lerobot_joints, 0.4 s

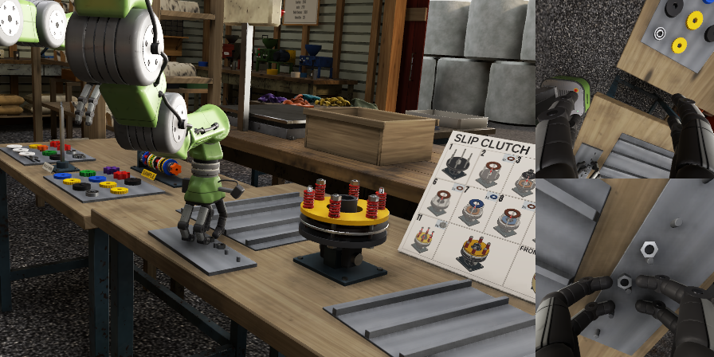R joints -21 3 33 53 146 107 -23, 492 -37 825, 0 -1 -100, -98 -18 0, 28, tips 18 -22 130, 18 22 131, -18 21 130, -18 -21 130. L joints 22 37 39 24 136 125 -61, 622 416 1036, 1 0 -100, 100 9 1, 126, tips 19 74 147, 18 -74 147, -18 -74 146, -18 74 147. Torso joints 819. Base. Camera -482 -799 1250, 83 52 -22, 54 -84 6
{"right_j1.pos": -21.5, "right_j2.pos": 2.8, "right_j3.pos": 33.0, "right_j4.pos": 52.6, "right_j5.pos": 145.6, "right_j6.pos": 107.1, "right_j7.pos": -23.2, "right_grip.pos": 22, "right_thumb_x.pos": 18.1, "right_thumb_y.pos": -22.0, "right_thumb_z.pos": 130.5, "right_index_x.pos": 18.4, "right_index_y.pos": 21.6, "right_index_z.pos": 130.5, "right_middle_x.pos": -18.4, "right_middle_y.pos": 21.4, "right_middle_z.pos": 130.3, "right_ring_x.pos": -18.4, "right_ring_y.pos": -21.1, "right_ring_z.pos": 130.3, "left_j1.pos": 22.1, "left_j2.pos": 37.2, "left_j3.pos": 39.5, "left_j4.pos": 24.1, "left_j5.pos": 136.4, "left_j6.pos": 124.8, "left_j7.pos": -60.7, "left_grip.pos": 100, "left_thumb_x.pos": 18.5, "left_thumb_y.pos": 73.6, "left_thumb_z.pos": 146.8, "left_index_x.pos": 18.4, "left_index_y.pos": -74.1, "left_index_z.pos": 146.8, "left_middle_x.pos": -18.4, "left_middle_y.pos": -74.4, "left_middle_z.pos": 146.4, "left_ring_x.pos": -18.4, "left_ring_y.pos": 74.1, "left_ring_z.pos": 146.7, "t1.pos": 819.5, "forward.pos": 0.0, "left.pos": 0.0, "turn_left.pos": 0.0}

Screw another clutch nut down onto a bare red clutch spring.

{"right_j1.pos": -21.5, "right_j2.pos": 2.8, "right_j3.pos": 32.9, "right_j4.pos": 52.6, "right_j5.pos": 145.7, "right_j6.pos": 106.8, "right_j7.pos": -23.1, "right_grip.pos": 12, "right_thumb_x.pos": 18.1, "right_thumb_y.pos": -16.0, "right_thumb_z.pos": 130.5, "right_index_x.pos": 18.4, "right_index_y.pos": 14.6, "right_index_z.pos": 130.4, "right_middle_x.pos": -18.4, "right_middle_y.pos": 14.8, "right_middle_z.pos": 130.2, "right_ring_x.pos": -18.4, "right_ring_y.pos": -14.3, "right_ring_z.pos": 130.2, "left_j1.pos": 22.1, "left_j2.pos": 37.3, "left_j3.pos": 39.4, "left_j4.pos": 24.0, "left_j5.pos": 136.4, "left_j6.pos": 124.8, "left_j7.pos": -60.7, "left_grip.pos": 100, "left_thumb_x.pos": 18.3, "left_thumb_y.pos": 72.8, "left_thumb_z.pos": 147.6, "left_index_x.pos": 18.4, "left_index_y.pos": -73.4, "left_index_z.pos": 147.0, "left_middle_x.pos": -18.4, "left_middle_y.pos": -74.5, "left_middle_z.pos": 146.3, "left_ring_x.pos": -18.4, "left_ring_y.pos": 74.6, "left_ring_z.pos": 146.2, "t1.pos": 819.3, "forward.pos": -0.2, "left.pos": -0.1, "turn_left.pos": 0.0}
